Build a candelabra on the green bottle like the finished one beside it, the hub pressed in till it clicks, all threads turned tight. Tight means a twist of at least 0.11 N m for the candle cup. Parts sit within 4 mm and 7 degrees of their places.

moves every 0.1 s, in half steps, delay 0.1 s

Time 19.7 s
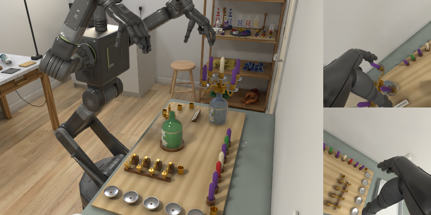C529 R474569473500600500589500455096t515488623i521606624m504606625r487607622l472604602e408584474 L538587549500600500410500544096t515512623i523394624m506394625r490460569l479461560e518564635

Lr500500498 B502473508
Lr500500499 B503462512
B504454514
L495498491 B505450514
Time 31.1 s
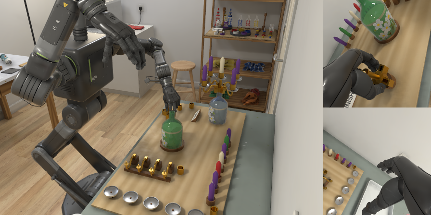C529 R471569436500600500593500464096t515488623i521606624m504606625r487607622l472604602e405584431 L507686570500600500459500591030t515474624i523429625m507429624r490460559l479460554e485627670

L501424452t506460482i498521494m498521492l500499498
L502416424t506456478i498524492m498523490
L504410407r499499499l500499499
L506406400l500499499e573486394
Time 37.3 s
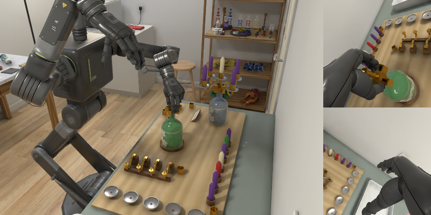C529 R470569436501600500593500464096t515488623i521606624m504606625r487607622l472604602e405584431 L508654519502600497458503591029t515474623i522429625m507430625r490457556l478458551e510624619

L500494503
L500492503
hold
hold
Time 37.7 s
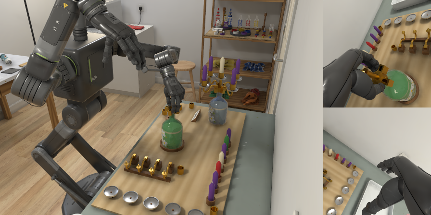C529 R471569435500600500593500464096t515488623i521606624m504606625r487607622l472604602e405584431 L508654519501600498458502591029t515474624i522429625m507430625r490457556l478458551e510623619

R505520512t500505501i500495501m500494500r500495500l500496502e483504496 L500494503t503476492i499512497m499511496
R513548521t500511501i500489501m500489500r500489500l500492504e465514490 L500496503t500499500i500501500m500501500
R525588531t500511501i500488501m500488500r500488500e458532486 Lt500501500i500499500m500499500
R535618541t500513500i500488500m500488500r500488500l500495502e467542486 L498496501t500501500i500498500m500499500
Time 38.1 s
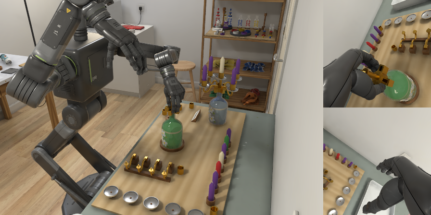C529 R473578438501600500593499464083t515498624i521595626m504596625r488597622l472598606e401587429 L508653519501600498458502591033t515476624i522428625m508429625r490457556l478458551e510623619

R541638547t500512500i500489500m500488500r500488500l501494503 L497492503t500501500i500498500m500498500
R542640548t500512500i500489500m500488500r500488500l501490503 L498484504t500501500i500498500m500498500
R542640548t500513500i500489500m500488500r500488500l500486502 L498474504t500509500i501492500m499492500r500500503l500501503
R541640550t500511500i500489500m500488500r500488500l500485501 L500462503t500508500r500501504
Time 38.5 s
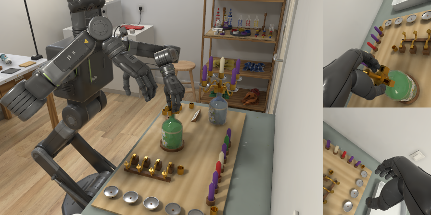C529 R481603446500600500593500464057t515511624i521583626m504583625r488583622l473589609e397595427 L508651519501600498458502591037t514478624i522425625m508426625r490457556l478458551e510623618

R542640551t500510500i500488500m500488500r500488500l500488500 L498432504t500505500i501496500m499496500r500502507l501502506
R543642550t500508500i500494500m500495500r500495500l500495500 L499404508500502500500i501501500m499501500l500501503e508442491
R543640550t500502500i500496500m500496500r500496500l500495500 L500396527500504500500i501503500r499499503l500500503
R542640548t500503500 L502408551501506502500i500503500m500502500r500500502l500500502
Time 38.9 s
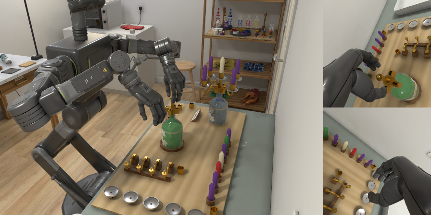C529 R491635457500600500593500464033t515523625i521571626m504571625r488571622l472575609e401606427 L508635521501600498459502591048t514484624i524421625m506422625r490459563l478460557e511613618

R542640551t501508498i500493499m500496499 L507442590501506502500i500502500r500500502
R543638550t500501500i500499500m500499500 L511474623501506502500r500501502
R543640550t500499500i500501500 L514494644501506502500l500500501
R541636547e552558523 L515502651501506502500r500501501
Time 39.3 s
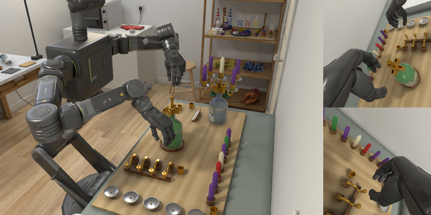C529 R499663466500600500593500464028t515525624i521568625m504569625r488570622l472572609e411618430 L510627542501600499463502593047t514484624i524422625m506423625r490459565l478460558e508611637

R533620538 L516506653501506502500
R524596527 L519508653503506500500l501501501
R512564514 L520514647e406492632
R501538504 L519518637
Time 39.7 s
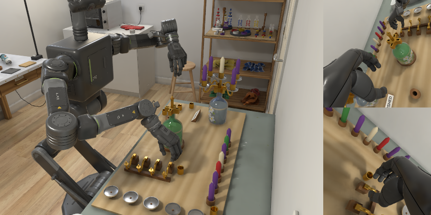C529 R505684472500600500593500464030t515524624i521569626m504569625r488570622l472572609e418627434 L514629572501600499467501594047t514484624i524422625m506423625r490460566l479461560e492612665

R499518498 L515520609501502502500
L511518573
L505512536
hold
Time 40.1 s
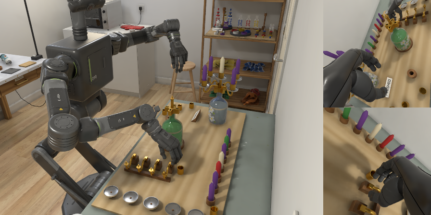C529 R505686472500600500593500464030t515524624i521569626m504569625r488570622l472572609e418628434 L516633589500600500467500595047t514484624i524422625m506423625r490460566l479461560e479610678

L500498500
hold
hold
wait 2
R497496500 L497500497
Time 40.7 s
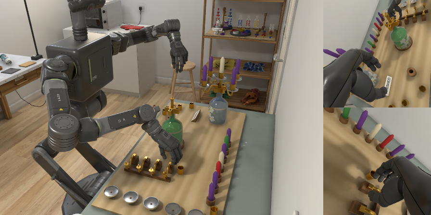C529 R505686472500600500593500464030t515524624i521569626m504569625r488570622l472572609e418628434 L516633589500600500467500595047t514484624i524422625m506423625r490460566l479461560e479610678

hold
hold
hold
R500510497t500502500i500497500m500497500r500497500l500497500
R500520494t500504500i500495500m500495500r500495500l500495500
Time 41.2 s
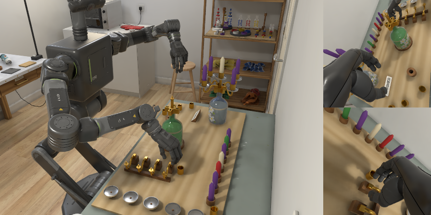C529 R505686472500600500593500464030t515524624i521569625m504569625r488570622l472572609e417628434 L516633589500600500467500595047t514484624i524422625m506423625r490460566l479461560e479610678

R500528494t500504500i500494500m500495500r500495500l500495500
R500526497t500504500i500494500m500495500r500495500l500495500
R499520498t500504500i500494500m500495500r500495500l500495500
R500514500t500504500i500494500m500495500r500495500l500495500
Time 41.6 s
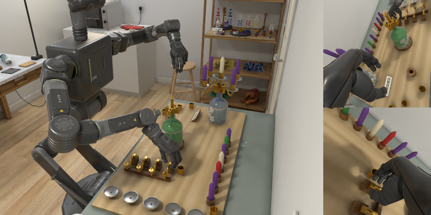C529 R505691471500600500593500464018t515529624i521562626m504562625r488563622l472565609e417631435 L516633589500600500467500595047t514484624i524422625m506423625r490460566l479461560e479610678

R500506500500500500500t500504500i500494500m500495500r500494500l500495500
Rt500504500i500494500m500495500r500494500l500495500
Rt500504500i500499499m500495499r500494500l500495500
Rt500499500m500494500r500494500l501494500
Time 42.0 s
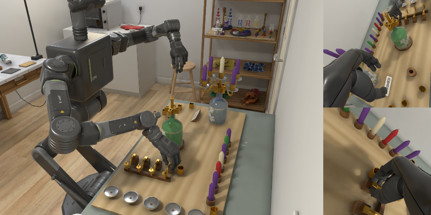C529 R505693471500600500593500464009t515533624i521557626m504556626r488556622l472559609e417631435 L516633589500600500467500595047t514484624i524422625m506423625r490460566l479461560e479610678

Rt500504498i500494498m500499499l501493500
Rt501514495i499489497m500498498r500498499
Rt502523492i499485496m500496497r501496498
R497498500t502525491i499485495m500495498
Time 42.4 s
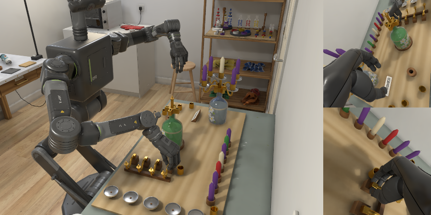C529 R505693471500600500593500464007t516533624i521556626m504555625r487553623l473552609e417631435 L516633588500600500467500595047t514484624i524422625m506423625r490460566l479461560e479610678

R497490500i499485494
R497480500i498484493
R498466501i498483493r500495498
R498454501500494500500
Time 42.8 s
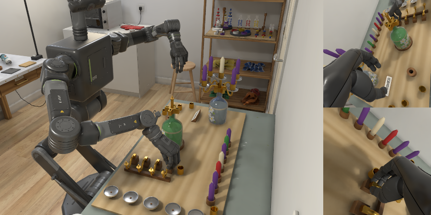C529 R505691471500600500593500464005t516535624i520557626m503554625r488553622l473551609e417630435 L516633588500600500467500595047t514484624i524422625m506423625r490460566l479461560e479610678

R504434505498466501500e493458485
R509416508498436501500e489442481
R519406518500416500500e497432484
R525408526500410500500e509442492
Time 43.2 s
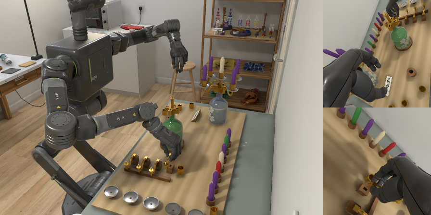C529 R506680472499600499599500485005t516535624i521556626m503554625r487553622l473551609e416623433 L516633589500600500467500595047t514484624i524422625m506423625r490460566l479461560e479610678

R533406535502406499500e530452503
R537412542500404500500
R541412550500400500500
R544416563500394500500
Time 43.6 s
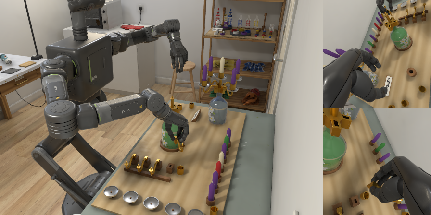C529 R513660480500600499585501553005t516535624i521556626m503554625r487553622l473551609e426613435 L516633588500600500467500595047t514484624i524422625m506423625r490460566l479461560e479610678

R549416574502388499500t500523491r501495498
R549422584502388499500
R545432585502392499500
R535444583502402499500e614458628
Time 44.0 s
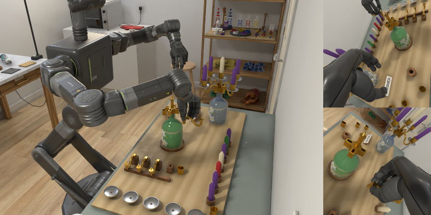C529 R523645495500600499527501596005t516535624i521556626m503553625r487553622l473551609e450609453 L516633588500600500467500595047t514484624i524422625m506423625r490460566l479461560e479610678

R526456578500412500500e598448637
R517464578499416498500e583448650
R497472588499408498500e564454659
R472484596499398498500e545458649
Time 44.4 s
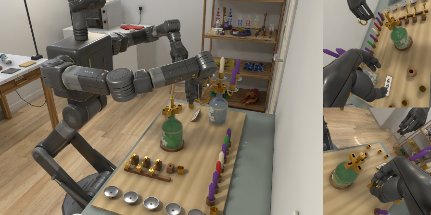C529 R528636511500600500466500594005t516535624i521556626m503553625r487552622l473551609e467599482 L516633589500600500467500595047t514484624i524422625m506423625r490460566l479461560e479610678

R442500577500398500500e520478578
R420516548500402500500e497492503 Le497500500
R421528519500418500500e492498473
R442528503502440499500e496494480
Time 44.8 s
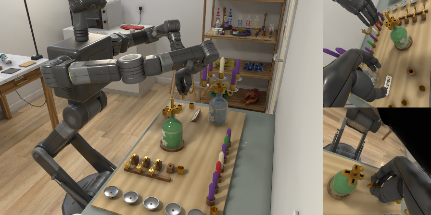C529 R517637526501600500414500551005t516535624i521556626m503553625r487553622l473551609e469596489 L516633589500600500467500594047t514484624i524422625m506423625r490460566l479461560e479610678

R466526498501464502500e495500491
R483514499501482502500
hold
R496502498500498500500
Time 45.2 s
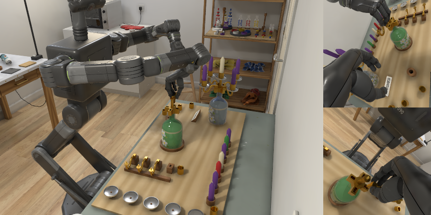C529 R511642526500600501404500529005t516535624i521556626m503553625r487553622l473551609e468596487 L516633589500600500467500595047t514484624i524422625m506423625r490460566l479461560e479610678

Rt499523491m501497499r501495497
hold
hold
hold
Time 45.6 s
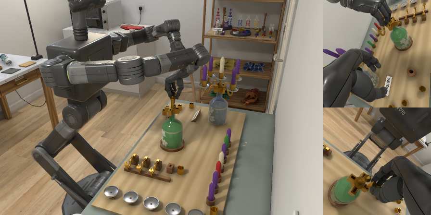C529 R511642525500600500404500529005t516535624i521556626m504554625r487553622l473551609e468596487 L516633589500600500467500595047t514484624i524422625m506423625r490460566l479461560e479610678

hold
R496500498502502499500
R496502498502504499500
R496504498500504500500
R496504498500504500500
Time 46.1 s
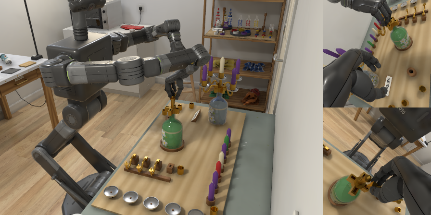C529 R511643525501600501405500530005t516535624i521556626m504554625r487553622l473551609e468596486 L516633589500600500467500595047t514484624i524422625m506423625r490460566l479461560e479610678

R496506498
R496508498
R497510500
R497510500
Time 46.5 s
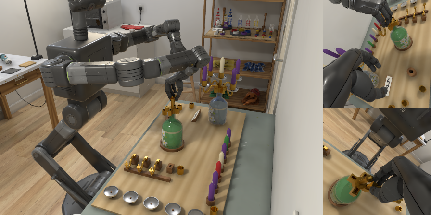C529 R511644525500600501405500532005t516535624i521556626m504554625r487553622l473551609e468597486 L516633589500600500467500595047t514484624i524422625m506423625r490460566l479461560e479610678

R499508498
R496508498
R496508498
R496510498
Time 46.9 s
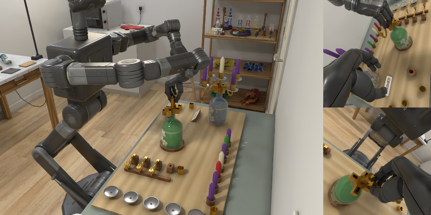C529 R511646525500600501405500532005t516535624i521556626m504554625r487553622l473551609e468598485 L516633589500600500467500595047t514484624i524422625m506423625r490460566l479461560e479610678

R499510498
R499508498
R497504500t498523491m500498499
hold
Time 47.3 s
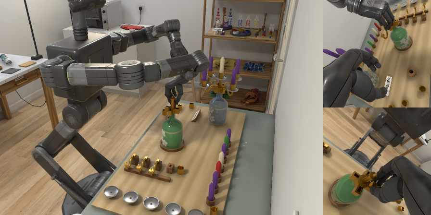C529 R511649525500600501405500532005t516535624i521556626m504554625r487553622l473551609e468600485 L516633589500600500467500595047t514484624i524422625m506423625r490460566l479461560e479610678

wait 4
R496498498
hold
hold
R496496498t498515495i499489496r501497498
Rt500504499i500497499m500499500r500499500
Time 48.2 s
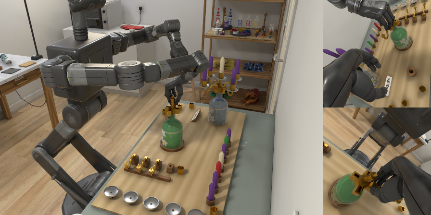C529 R510649525500600501405500532005t515535624i521556626m504554625r487553622l473551609e468600485 L516633589500600500467500595047t514484624i524422625m506423625r490460566l479461560e479610678

Rt500499500i500501500m500501500r500501500l500501500
R497494500t500499500i500502500m500502500r500501500l500502500
R497490500t500499500i500502500m500503500r500502500l500503500
R496486498t500499500i500503500m500503500r500503500l500503500
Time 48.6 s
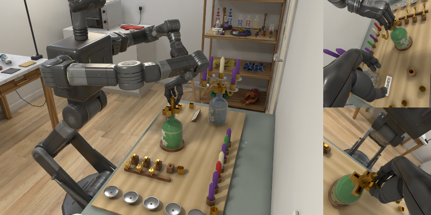C529 R510649525500600501405500532010t515532625i521558626m504556625r487554622l473553609e468600485 L516633589500600500467500595047t514484624i524422625m506423625r490460566l479461560e479610678

R496478498t500494500i500508500m500508500r500509500l500508500
R497466497500504500500t500488499i500511499m500512500r500514500l500513500
R499438496500532500500t500492499l500514500e491466484
R498410491500564500500t500498500l500511500e476450454
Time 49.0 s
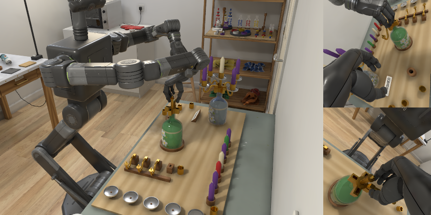C529 R510644525500600501406500534027t515524624i521567626m504566625r487566622l473563609e468596484 L516633589500600500467500595047t514484624i524422625m506423625r490460566l479461560e479610678

R495386473500590500500i500501500e459440422
R493382453500602500500e441440405
R488404423500606500500
R484444400501602502500
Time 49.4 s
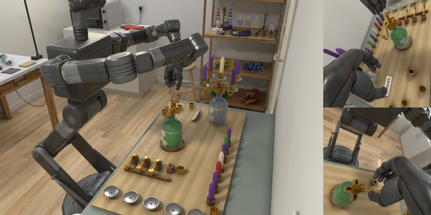C529 R510625520501600500436501577030t515524624i521570626m504569625r487569622l473571609e461587471 L516633589500600500467500595047t514484624i524422625m506423625r490460566l479461560e479610678

R478500384501604502500e390496373
R474540379500610500500e367510375
R467574383500612500500e358518388
R463590394502612499500
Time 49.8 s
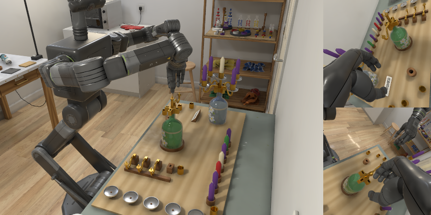C529 R506624496500600499514501599030t515524625i521569626m504569625r487569622l473571609e432586441 L516633588500600500467500595047t514484624i524422625m506423625r490460566l479461560e479610678

R459604411500612500500
R458610428500610500500
R461604452500596500500e415504473
R464594471502582499500e446502486
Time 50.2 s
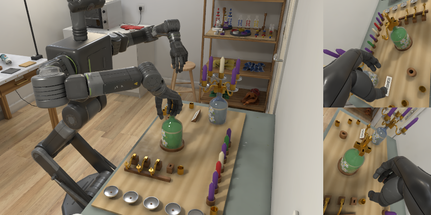C529 R499645479499600499578501563030t515524625i521569626m504569625r487569622l473571609e410590430 L516633588500600500467500595047t514484624i524422625m506423625r490460566l479461560e479610678

R469588482502574499500e465524488
R474590491500574500500e488556486
R483592499500574500500e506576492
R490592504499574498500e524584497
